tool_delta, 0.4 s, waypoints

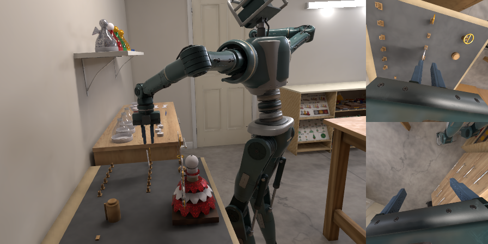R 453 120 1691, 0 100 0, -64 0 -77, 110. L -162 346 1005, 0 100 -5, 100 0 9, 20. Base. Camera 1306, -1 26 96, 100 5 0

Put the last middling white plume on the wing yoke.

R500500500 L506495517501507499500 B500500500
